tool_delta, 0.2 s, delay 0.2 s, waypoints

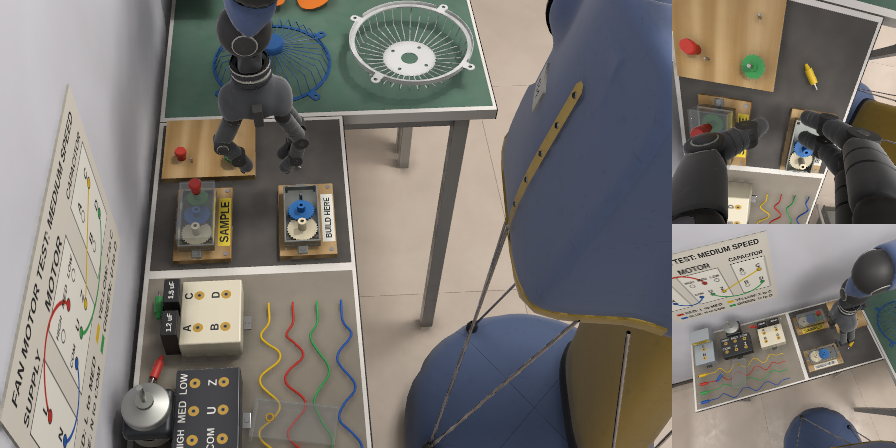R -111 1005 924, 5 100 0, 98 -5 17, 40, tips 0 -32 177, 15 31 178, -15 31 178. Base. Camera 1093, 0 79 62, 100 0 0

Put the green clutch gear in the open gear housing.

R557458498501502457499t500500500i500499500m500500500 B500500500
